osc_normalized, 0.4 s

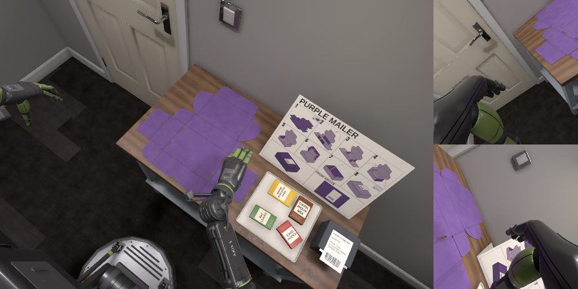R 642 -183 996, 58 -23 -78, 77 46 44, 96, tips 15 -12 123, 21 106 124, 4 106 125, -13 107 122, -28 104 102. L 399 438 1071, 0 0 -100, -100 0 0, 96, tips 15 12 123, 21 -106 124, 4 -106 125, -13 -107 122, -28 -104 102. Base. Camera 326 -237 1810, 38 19 -91, 57 -82 7

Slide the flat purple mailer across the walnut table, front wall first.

[-0.010, -0.020, -0.024, 0.002, 0.018, -0.016, -1.00, 0.000, 0.000, 0.000, 0.000, 0.000, 0.000, 0.000, 0.000, 0.000, 0.000, 0.000, 0.000, 0.000, 0.000, 0.000, 0.000, 0.000, 0.000, 0.000, 0.000, 0.000, -1.00, 0.000, 0.000, 0.000, 0.000, 0.000, 0.000, 0.000, 0.000, 0.000, 0.000, 0.000, 0.000, 0.000, 0.000, 0.000, 0.000, 0.000, 0.000]
